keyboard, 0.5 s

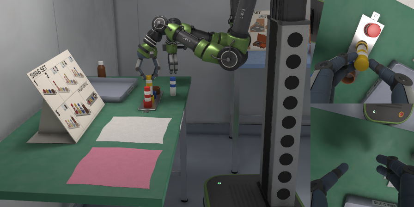R 66 506 1984, 0 100 0, 15 0 -99, 53, tips 0 -36 145, 12 35 146, -12 35 146. L -50 465 1704, 1 100 -1, -98 0 -19, 18, tips 0 18 145, 12 -17 147, -12 -16 147. Base. Camera 595, -1 33 94, 100 4 0

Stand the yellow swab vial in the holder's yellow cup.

L> d1 f30 x15
